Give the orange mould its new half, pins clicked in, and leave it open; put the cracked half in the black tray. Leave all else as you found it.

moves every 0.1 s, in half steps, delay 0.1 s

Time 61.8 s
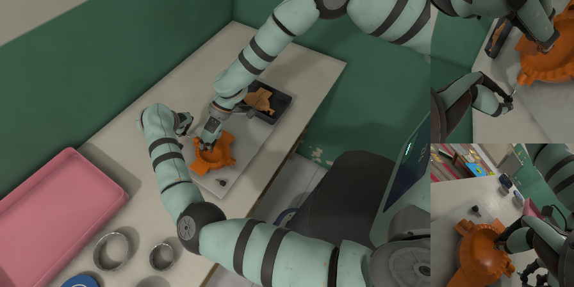C557 R490653348495600502438498421000t512535605i518542605m503542605e552553368 L468657367482597514439500421005t513474604i513451606m506462552e490609278

R501498498e501510508 L504496498502500501500
Re500512510
Rt501504498i500497499 L503498500
hold
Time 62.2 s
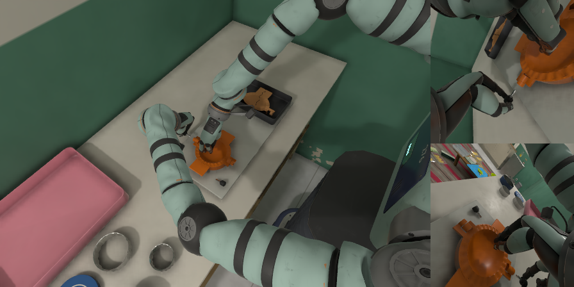C557 R490653347495600502439498421000t512535605i518543606m503542605e552554370 L468657367482597515439500421005t513474604i513451606m506462552e490609278

hold
Rt501504499
hold
R504508498 L505496497498502499500
R504524498502498501500e498530512 L508496493t502489497
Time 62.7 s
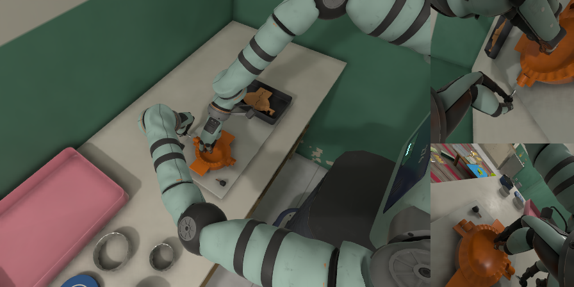C557 R490653347495600502439498421000t512535604i518542606m503542605e552554370 L468657367482597515439501421005t513474604i513451606m506462552e490609278

R506530499e498538516 L507496495497502500500
R504524498e498532512
R504518498500500500500e498526506 L504496498500502500500
R503516500e499526507
